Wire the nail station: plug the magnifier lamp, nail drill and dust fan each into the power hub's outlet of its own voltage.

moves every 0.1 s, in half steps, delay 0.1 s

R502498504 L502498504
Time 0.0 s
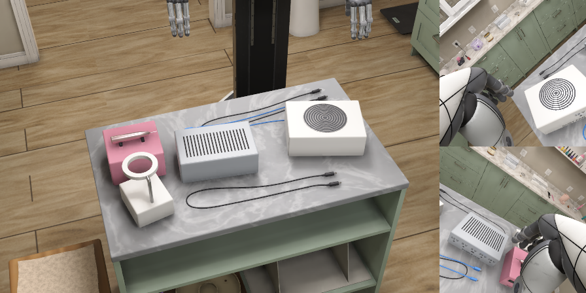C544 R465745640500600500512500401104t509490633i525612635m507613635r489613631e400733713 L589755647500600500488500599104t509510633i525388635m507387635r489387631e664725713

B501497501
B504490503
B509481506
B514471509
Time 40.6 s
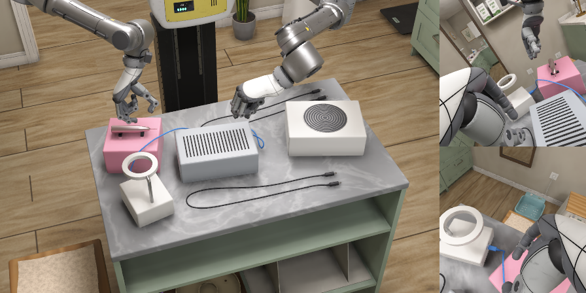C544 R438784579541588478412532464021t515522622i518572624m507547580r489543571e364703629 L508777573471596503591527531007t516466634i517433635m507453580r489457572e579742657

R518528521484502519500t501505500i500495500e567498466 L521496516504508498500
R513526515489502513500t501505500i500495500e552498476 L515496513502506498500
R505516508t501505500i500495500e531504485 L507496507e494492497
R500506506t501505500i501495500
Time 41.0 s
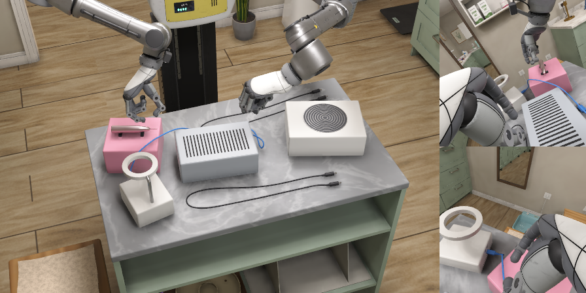C544 R441789582529590466408515463013t516528622i518567624m507547580r489543571e376702623 L513776576472596507593525526007t516466634i517433635m507453580r489457572e580742658

Rt501505500
Rt501505500i500497500
R500498502500500502500t501505500
Rt501505500
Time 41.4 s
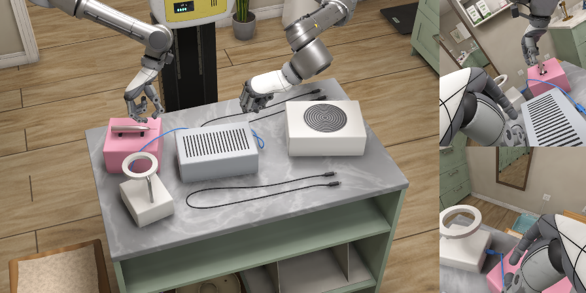C544 R441790582528590466408514463003t517535622i519562624m507546580r489543571e377702622 L513776576473596507593525526007t516466634i517433635m507453580r489457572e580741658

Rt501505500
R500498504t500501500i500498499 L500498500
Rt500504498i501494497m500501498r500500498
Rt500501500i500499500m500501500r500500501 L500498502
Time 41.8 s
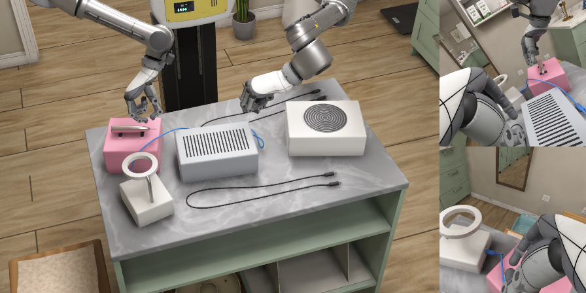C544 R441790582527590466408513463000t518539622i519561624m507546580r489543571e378702622 L513776576473596507593525526007t516466634i517433635m507453580r489457572e580741658

Ri500501501r500500501
Rm500500502r500500501
B500503499
B499511495
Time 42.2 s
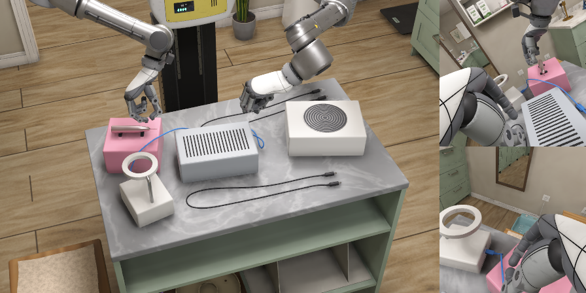C544 R441790582527590466408513463000t518540622i519560624m507547580r489543572e378702622 L513776576473596507593525526007t516466634i517433635m507453580r489457572e580741658

B498523490
B497536485
B496548480
B495557476
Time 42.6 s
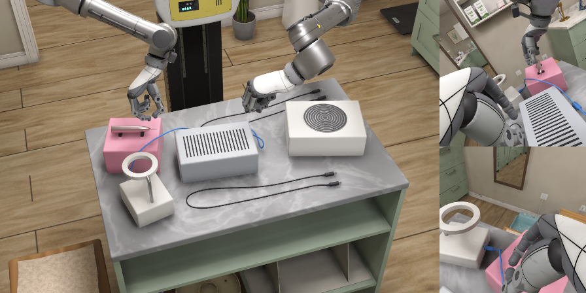C544 R445790587526590465407514466000t518540622i519561624m507547580r489543571e386702631 L517776578473596508594524523007t516466634i517433635m507453580r489457572e590741659

B495563473
B495566472
B495568471
B495567472
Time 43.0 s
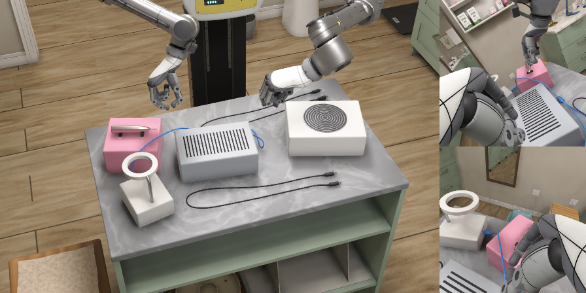C544 R457790597523590463405513472000t518540622i519561624m507547580r489543571e398702643 L528776583473596510595525516007t516466634i517433635m507453580r489457572e602741658

B496564473
B496557476
B496548479
B496537484
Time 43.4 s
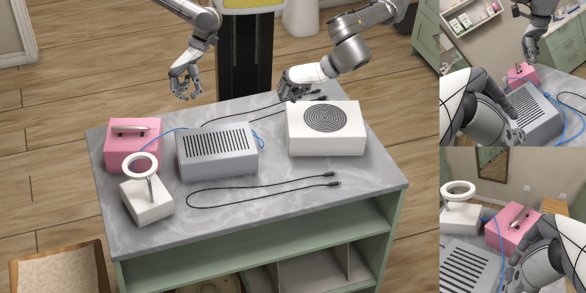C544 R471790607520590461403513479000t518540622i519561624m507547580r489543571e415702657 L541776588474596511596525509007t516466634i517433635m507453580r489457572e620741657

B498525489
B499513495
hold
hold
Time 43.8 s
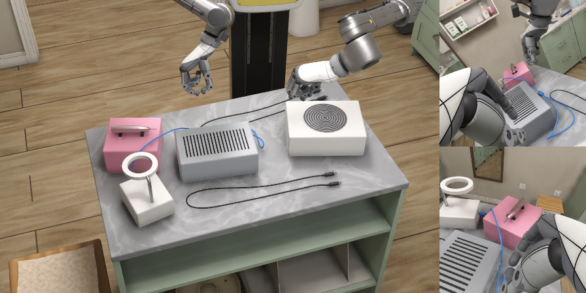C544 R477789611519590461402513483000t518540622i519561624m507547580r489543571e423702663 L546776589474596512597525506007t516466634i517433635m507453580r489457572e628741655

hold
hold
hold
hold
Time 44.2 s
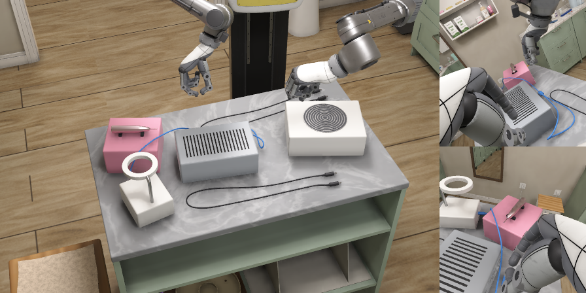C544 R476790611519590461402513483000t518540622i519561624m507547580r489543571e423702663 L545776589475596512597525506007t516466634i517433635m507453580r489457572e628741656

hold
hold
R500512504
R502528504
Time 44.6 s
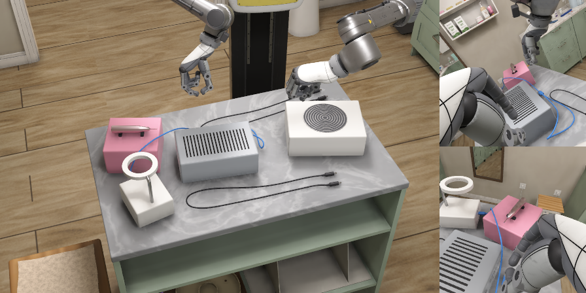C544 R476790611519590461402513483000t518540622i519561624m507547580r489543571e423702663 L546776589475596512597525506007t516466634i517433635m507453580r489457572e628741656

R502554506
R502572506498500502500
R503590508
R503596508498500502500
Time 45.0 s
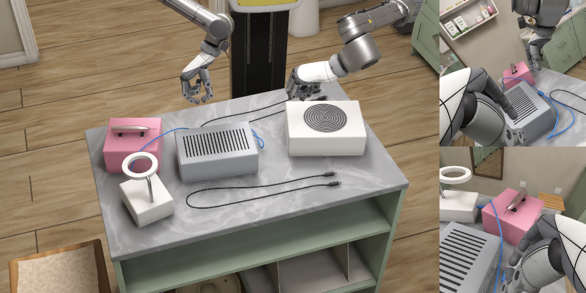C544 R476800611519590461402513483000t518540622i519561624m507547580r489543571e425707659 L545776589475596512597525506007t516466634i517433635m507453580r489457572e628741656

R503594508500500502500e529558463
R503584508500500502500e531552467
R503562508498500502500
R500540506
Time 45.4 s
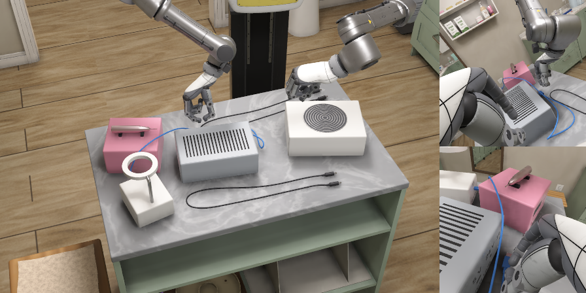C544 R477819612517590461402511483000t518540622i519561624m507547580r489543571e430719651 L545776589475596512597525506007t516466634i517433635m507453580r489457572e628741656

R500520504
hold
hold
hold
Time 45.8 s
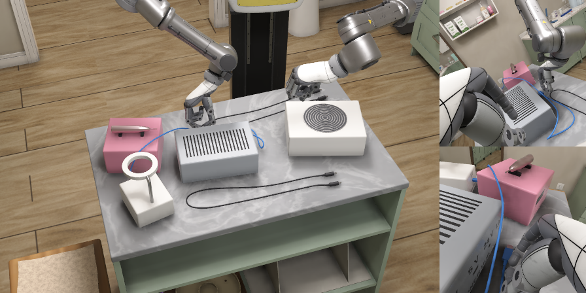C544 R477825612517590460402511483000t518540622i519561624m507547580r489543571e432723650 L545776589475596512597525506007t516466634i517433635m507453580r489457572e628741656

hold
hold
R498498502
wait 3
R502506498
R505512494
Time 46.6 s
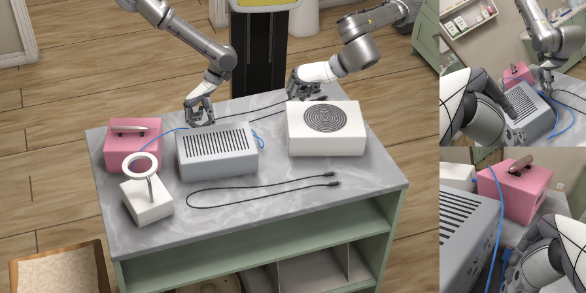C544 R477825612517590460402511483000t518540622i519561624m507547580r489543571e432723649 L545776589475596512597525506007t516466634i517433635m507453580r489457572e628741656

R507516485
R506516477
R506512473
R506506473
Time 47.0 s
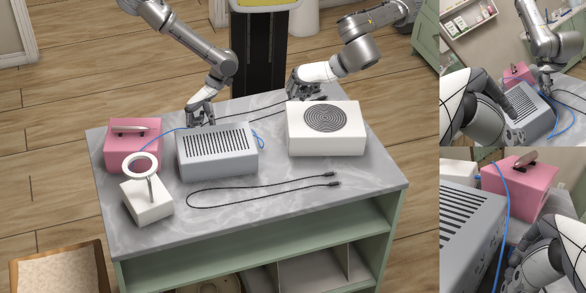C544 R478829608517590460402511483000t518540622i519561624m507547580r489543571e434726648 L546776589475596512597525506007t516466634i517433635m507453580r489457572e628741656

R504504480
R503504488500500500500
R502508496
R502510500
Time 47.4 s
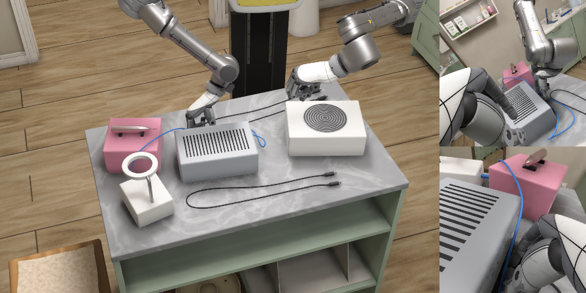C544 R478830604517590460402510483000t518540622i519561624m507547580r489543571e435727647 L545776589475596512597525506007t516466634i517433635m507453580r489457572e628741656

R500510504
R500508504
R500504504
R498500506
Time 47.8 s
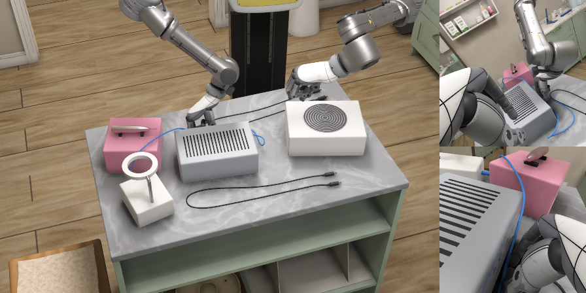C544 R478833604517590460402511483000t518540622i519561624m507547580r489543571e436729647 L546776589475596512597525506007t516466634i517433635m507453580r489457572e628741656

R497498512
R494498519
R492498523
R492498525
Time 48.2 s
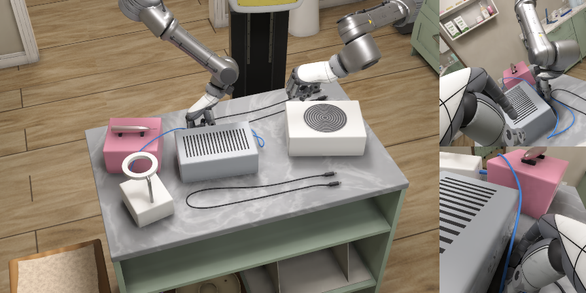C544 R478833606517590460402511483000t518540622i519561624m507547580r489543571e435729647 L546776589475596512597525506007t516466634i517433635m507453580r489457572e628741656

R492498525
R492498525
R492498521
R495500514
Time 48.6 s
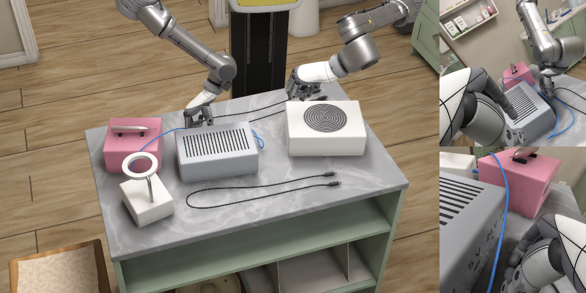C544 R476833611517590460402511483000t518540622i519561624m507547580r489543571e433728648 L546776589475596512597525506007t516466634i517433635m507453580r489457572e628741656

R497500508
hold
hold
hold
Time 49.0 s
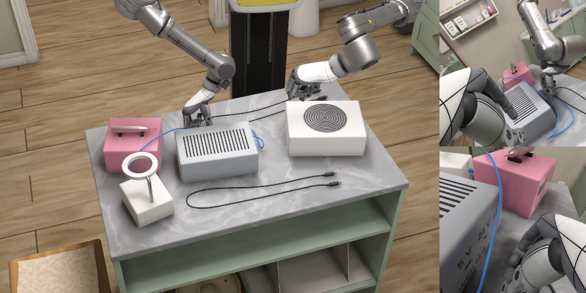C544 R475833613517590460402511483000t518540622i519561624m507547580r489543571e432728649 L546776589475596512597525506007t516466634i517433635m507453580r489457572e628741656

hold
R502482500t500498500i500503500 L501494508
R504464498t499495500i499506500 L503492512
R502452500500510500500t499491500i499509500e504470504
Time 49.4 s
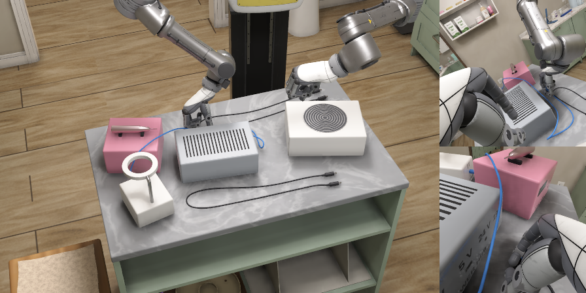C544 R475831612517590460402511483000t518539622i519562624m507547580r489543571e432728649 L545775590475596512597525506007t516466634i517433635m507453580r489457572e628741656

R500454506502520502500
R500470506502530504500t499495500 L500498504
R502488506502536504500
R502498504502540504500
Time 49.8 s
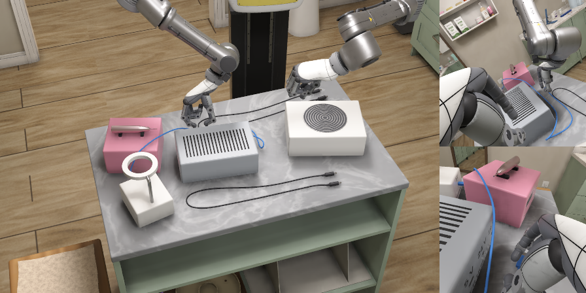C544 R475824613509591459400509498011t517531622i518570624m507547580r489543571e433723649 L546775591475596512597525506007t516466634i517433635m507453580r489457572e629740656

R502498504502540502500
R500498506502540502500
R500498506502540502500
R500498506504540504500
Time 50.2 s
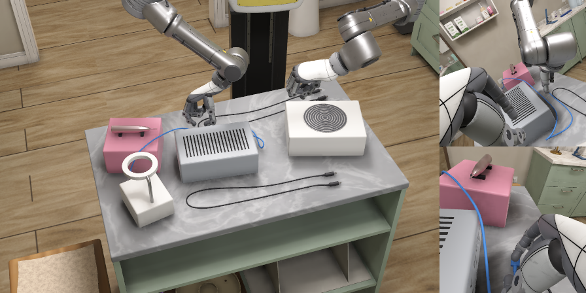C544 R474823614494592460405507530012t516531622i518570624m507547580r489543571e439727646 L546775591475596512597525506007t516466634i517433635m507453580r489457572e629740656

R502498504504540504500
R500498504504540502500
R500498504502540500500
R500498504502540500500
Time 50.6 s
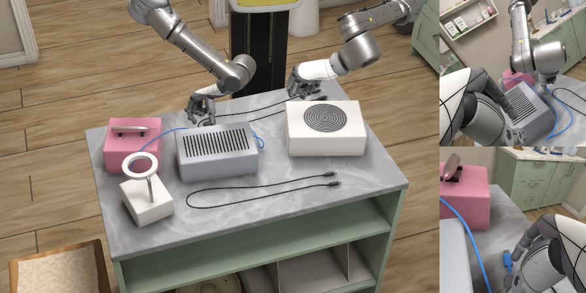C544 R474823614482592466417505556012t516531622i518570624m507547580r489543571e441731644 L546775590475596512597525506007t516466634i517433635m507453580r489457572e629740656

R500498504504538502500
R500498504504538502500
R498498504504540500500
R498498504504540500500
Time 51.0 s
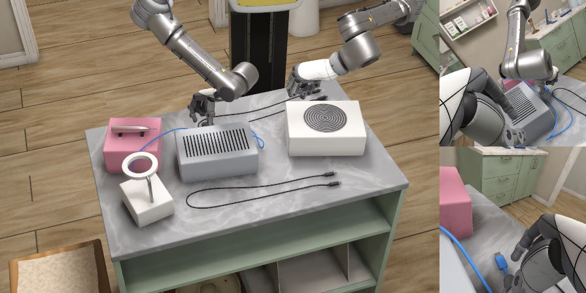C544 R474823615474593474434502575012t516531622i518570624m507547580r489543571e443734643 L546775590475596512597525506007t516466634i517433635m507453580r489457572e629740656

R498498502504538500500
R498498502504538500500
R498498504504540500500
R498498504502540498500
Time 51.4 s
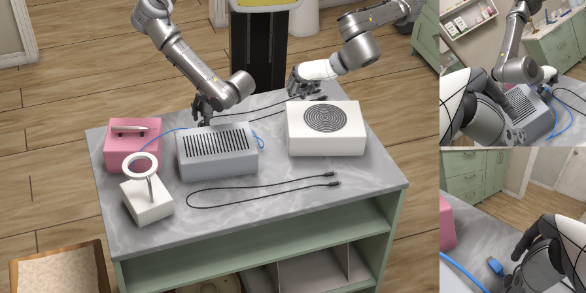C544 R473823616468594485457500590012t516531622i518570624m507547580r489543571e443738643 L546775590475596512597525506007t516466634i517433635m507453580r489457572e629740656

R498496502502538498500
R496498504504538498500
R496498504504534498500
R498498502502526500500e502510498
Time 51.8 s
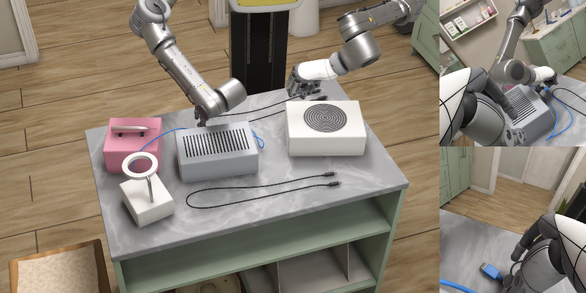C544 R473823617467594498487498599012t516531622i518570624m507547580r489543571e440743644 L546775590475596512597525506007t516466634i517433635m507453580r489457572e629740656

R500498502500518500500
R500498502500510500500
R500498504
hold
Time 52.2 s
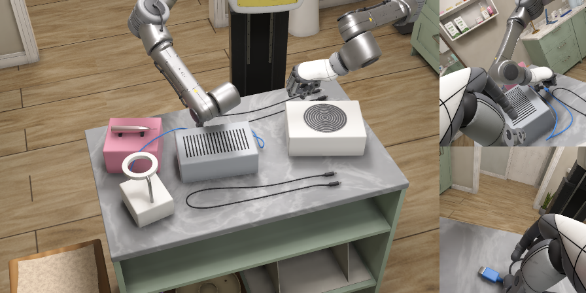C544 R473823617467594501495497600012t516531622i518570624m507547580r489543571e440743644 L546775590475596512597525506007t516466634i517433635m507453580r489457572e629740656

hold
R492508501500502500500
R484520497498506500500
R478532496498508498500
R478536496498508498500
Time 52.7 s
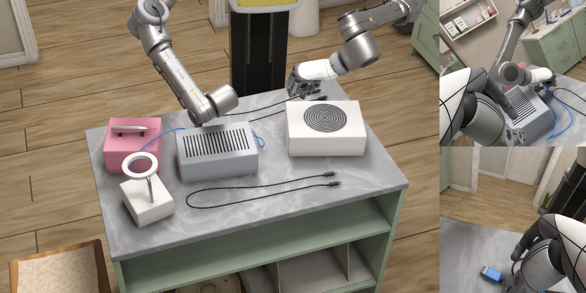C544 R471825616467594502497497600012t516531622i518570624m507547580r489543571e439744644 L546775591475596512597525506007t516466634i517433635m507453580r489457572e629740656

R484532499
R490524503500502500500
R496518504
R498516502
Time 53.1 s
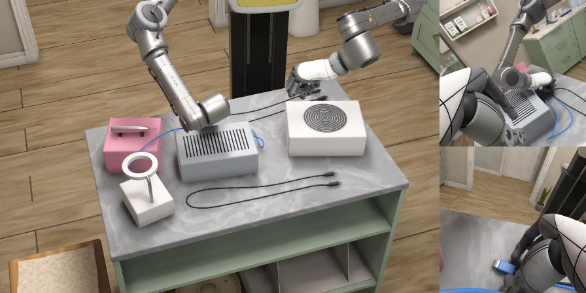C544 R467832616468595502501498600012t516531622i518570624m507547580r489543571e438748645 L546775590475596512597525506007t516466634i517433635m507453580r489457572e629740656

R498508502
R498506502i499501500
hold
Rt500500501
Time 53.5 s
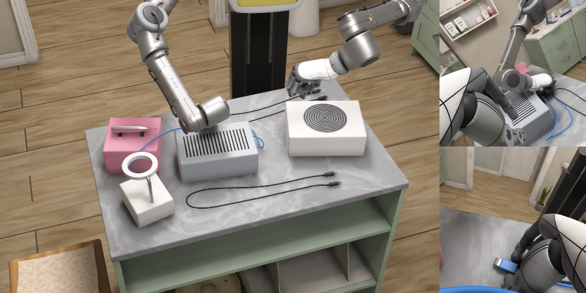C544 R467833616468595502501498600012t517531621i518570623m507547580r489543571e438749645 L546775591475596512597525506007t516466634i517433635m507453580r489457572e629740656

Ri500499500
Rt500503501i500496501
hold
Ri500496501
Rt500503501i500496501
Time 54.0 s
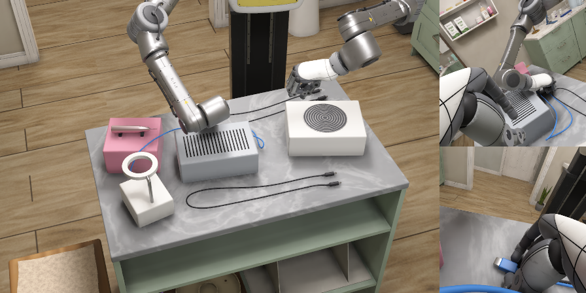C544 R467833616468595502501498600008t517533622i518568623m507547580r489543571e438749645 L546775591475596512597525506007t516466634i517433635m507453580r489457572e629741656

Rt501504501i501495501
hold
Rt500503499i501496498
Rt501511496i502488494m500500497r500500497
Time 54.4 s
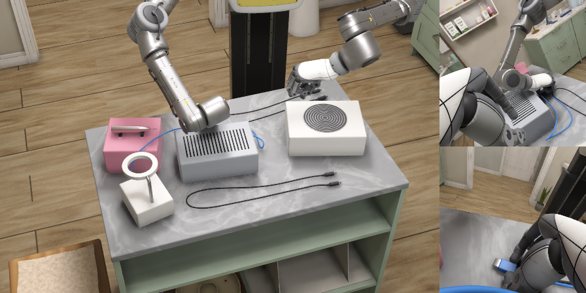C544 R467833616468595502501498600005t517535622i519565624m507547580r489543571e438749645 L546775591475596512597525506007t516466634i517433635m507453580r489457572e629741656

Rt502519492i504481489
Rt502521492i504480489m500500496r500500497
Rt502521492m500500497r500500497
Rt502521493m500500497r500500497
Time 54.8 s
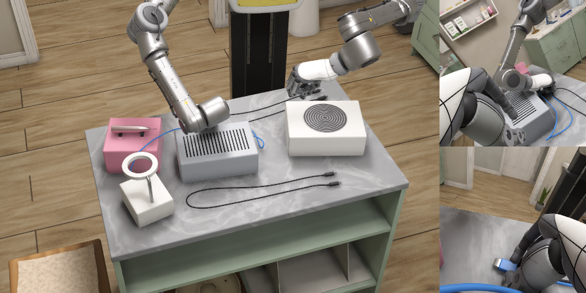C544 R467834616468595502501498600003t517536621i519563622m507547577r489543568e438749645 L546775591475596512597525506007t516466634i517433635m507453580r489457572e629741656

Rt502521493m500500497r500500497
Rt502521493m500500497r500501497
R498502504t502521492m500500497r500501497
R498488506t502521492m500500497r500501497
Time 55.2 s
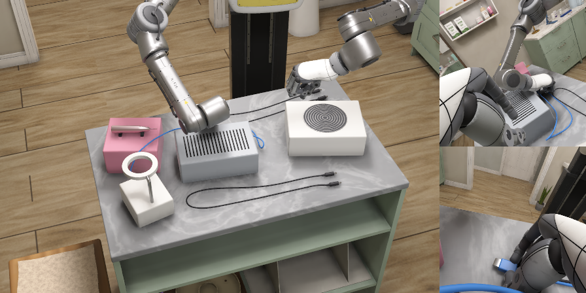C544 R467833616468595502501498600003t517536621i519563622m507547572r489544563e438749645 L546775591475596512597525506007t516466634i517433635m507453580r489457572e629740656

R499472510t502521492i504482490m500500497
R501460516500490500500t502519493i504484491m500500497r500501498
R504462520500478500500t501514496i502489495m500501497r500501498
R507472515500470502500t500508498i498493497
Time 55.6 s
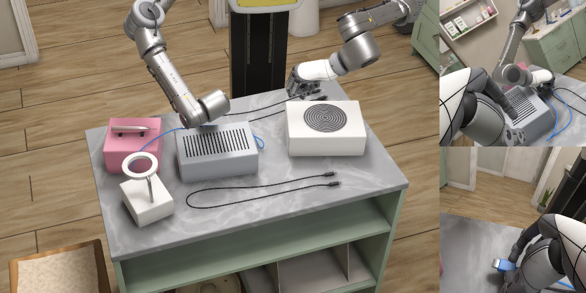C544 R467827618468595500494498600002t517537622i528562623m507548568r489545561e435744646 L546775590475596512597525506007t516466634i517433635m507453580r489457572e629740656

R511484509500464502500t501508497i493493496m500501499r500502499
R514490503500460502500i499492496
R514492501500460500500r500501500 L500500502
R512492503500460500500
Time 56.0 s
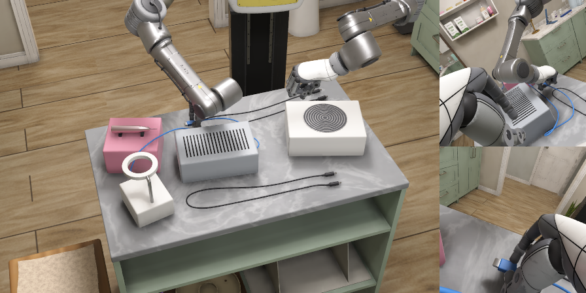C544 R470825618469595491467498594004t517536622i519564623m507548567r489547560e438740645 L546775590475596512597525506007t516466634i517433635m507453580r489457572e629741656

R510492503500460502500t502511496i502490495
R510492503500460502500t501510497i501491496
R512492503500462500500t501509497i501492496
R512492503500462500500t501510497i501491496
